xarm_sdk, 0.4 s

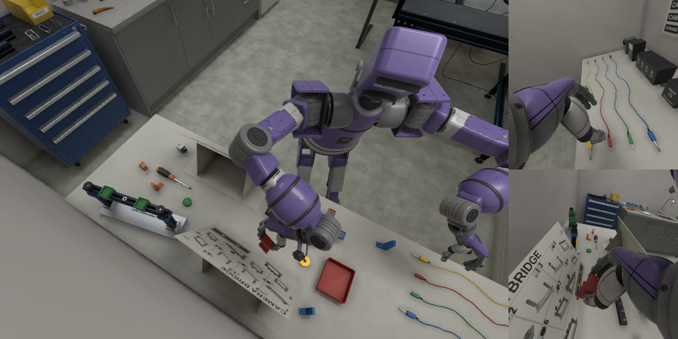R 461 -326 263, 23 -26 -94, -75 -66 0, 32, tips 15 23 124, 23 71 125, 6 70 125, -10 43 56. L 516 280 222, 31 -10 -95, -30 -95 1, 54, tips 15 -12 124, 24 -81 125, 6 -81 125, -10 -40 66. Base. Camera 680 -377 1063, -52 1 -85, 0 100 1
right.set_servo_cartesian([460.7, -326.3, 262.7, 180.0, -20.1, -48.9])
right.set_gripper_position(287)
right.move_thumb(15.2, 23.1, 124.1)
right.move_index(23.4, 70.5, 125.2)
right.move_middle(6.2, 70.4, 125.3)
right.move_ring(-10.3, 42.9, 55.5)
left.set_servo_cartesian([515.9, 280.3, 222.2, 179.7, -19.0, -17.6])
left.set_gripper_position(477)
left.move_thumb(14.8, -12.1, 124.4)
left.move_index(23.8, -81.0, 125.1)
left.move_middle(5.9, -81.1, 125.0)
left.move_ring(-9.7, -40.4, 65.7)
base.move(0.0, 0.0, 0.0)

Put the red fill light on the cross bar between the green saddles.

right.set_servo_cartesian([503.3, -379.6, 333.7, 179.8, -20.5, -22.8])
right.set_gripper_position(157)
right.move_thumb(17.7, 47.0, 117.0)
right.move_index(22.8, 58.6, 122.3)
right.move_middle(6.1, 58.8, 121.4)
right.move_ring(-10.3, 42.1, 56.0)
left.set_servo_cartesian([515.7, 280.3, 222.5, 179.7, -19.0, -17.6])
left.set_gripper_position(474)
left.move_thumb(14.8, -12.4, 124.3)
left.move_index(23.8, -80.8, 125.1)
left.move_middle(6.0, -80.9, 125.0)
left.move_ring(-9.7, -40.4, 65.8)
